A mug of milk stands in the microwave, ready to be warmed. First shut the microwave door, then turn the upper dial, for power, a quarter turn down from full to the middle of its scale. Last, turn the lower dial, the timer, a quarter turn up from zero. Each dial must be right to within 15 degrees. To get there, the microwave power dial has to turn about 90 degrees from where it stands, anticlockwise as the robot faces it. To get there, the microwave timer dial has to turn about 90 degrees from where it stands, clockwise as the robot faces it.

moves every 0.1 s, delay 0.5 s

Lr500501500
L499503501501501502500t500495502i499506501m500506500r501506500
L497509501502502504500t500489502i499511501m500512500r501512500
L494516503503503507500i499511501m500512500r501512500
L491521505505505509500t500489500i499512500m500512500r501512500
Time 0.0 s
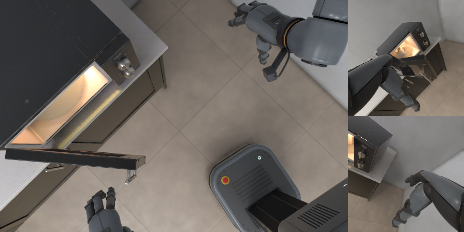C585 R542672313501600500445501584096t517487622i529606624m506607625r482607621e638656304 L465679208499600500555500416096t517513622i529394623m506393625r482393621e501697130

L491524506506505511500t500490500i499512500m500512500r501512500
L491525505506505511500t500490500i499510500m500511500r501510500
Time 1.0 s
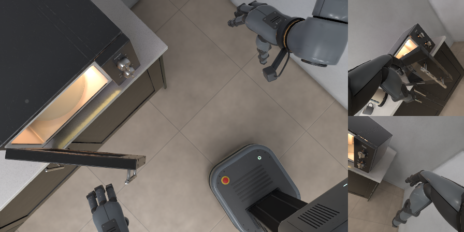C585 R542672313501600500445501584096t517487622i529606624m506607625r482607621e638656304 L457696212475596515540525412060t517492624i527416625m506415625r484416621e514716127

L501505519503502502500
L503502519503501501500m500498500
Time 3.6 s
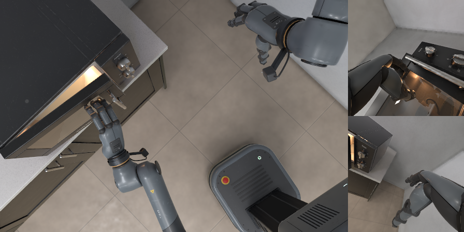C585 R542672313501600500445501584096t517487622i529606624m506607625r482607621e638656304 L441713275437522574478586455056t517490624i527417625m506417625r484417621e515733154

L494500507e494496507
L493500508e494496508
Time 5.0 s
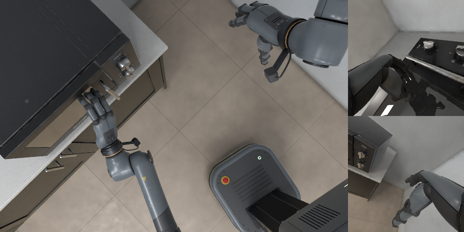C585 R543671312501600500445500584096t517487622i529606624m506607625r482607621e638656304 L436712281436515575473587459055t517490624i527417625m506419624r484418621e507727160

R502498498 L540493495498498508500m500506499r500503500
L541497513498498508500
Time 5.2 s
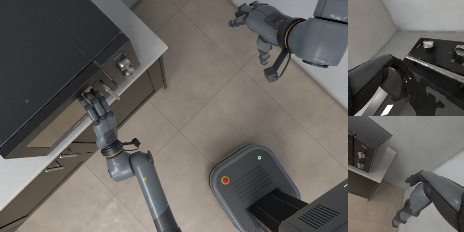C585 R542672313501600500445500584096t517487622i529606624m506607625r482607621e638656304 L436713281435516574473587458062t517492624i527414625m506414625r484412621e507728160

L538502527498499509500m500503500
L533506536498499509500
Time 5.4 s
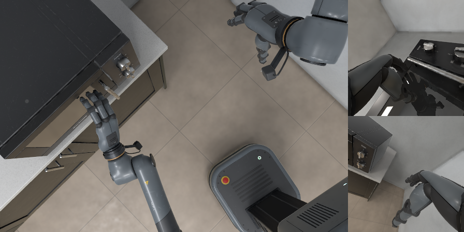C585 R542672313501600500445501584096t517487622i529606624m506607625r482607621e638656304 L439712278435515574471585457072t517496624i527411625m506404626r483407621e509729157

R499501500 L528508539498499508500
L522506538499499508500
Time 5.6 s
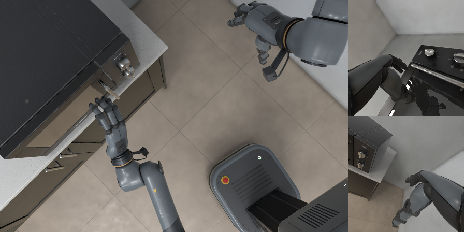C585 R542672312501600500445501584096t517487622i529606624m506607625r482607621e638656304 L446710274433513573467583455072t517497624i527410625m506406625r483409621e514731152

L515505534499499507500
L509504527499499505500
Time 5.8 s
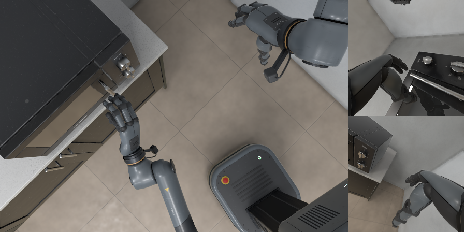C585 R542671312501600500445500584096t517487622i529606624m506607625r482607621e638656304 L455709278431510572462580454071t517497624i527410625m506409625r484410621e521737154

L505503520499500503500
L502501512499500502500
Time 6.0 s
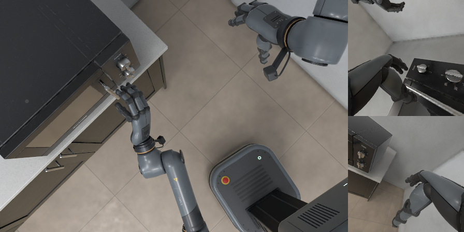C585 R542672313501600500445501584096t517487622i529606624m506607625r482607621e638656304 L462711286430506571458577452070t517497624i527410625m506410625r484410621e525741160

hold
hold
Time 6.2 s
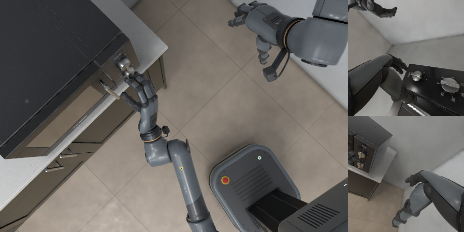C585 R542672313501600500445501584096t517487622i529606624m506607625r482607621e638656304 L466712294429502571453574451070t517497624i527410625m506410625r484410621e528743167

hold
hold
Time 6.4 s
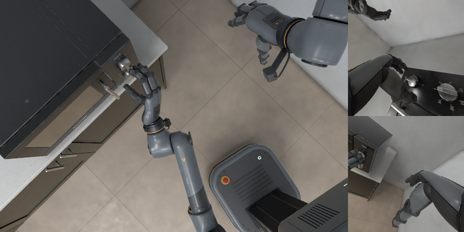C585 R542672313501600500445501584096t517487622i529606624m506607625r482607621e638656304 L467713299429500570451572450070t517497624i527410625m506410625r484410621e528743173

L495498505t500498500i500503500m500503500r500503500
L491496510t500493500i499508500m500509500r501509500
